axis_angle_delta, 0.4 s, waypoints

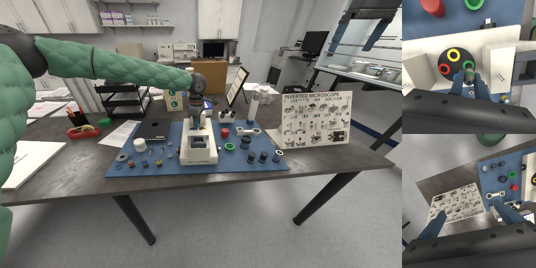R 679 -528 1376, 0 0 -100, 0 100 0, 110. L 724 0 1037, 0 0 -100, -94 33 0, 23. Base. Head -1 36. Camera 151 -7 1416, 80 -2 -60, -3 -100 0

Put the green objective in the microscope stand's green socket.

right position: -0.1 0.1 0.1; rotation: -0.31 -0.94 0.15 0.1
left position: 0.1 -0.4 -0.6; rotation: -0.66 -0.66 0.35 0.6; gripper: 0.0
base: 0.0 0.0 0.0
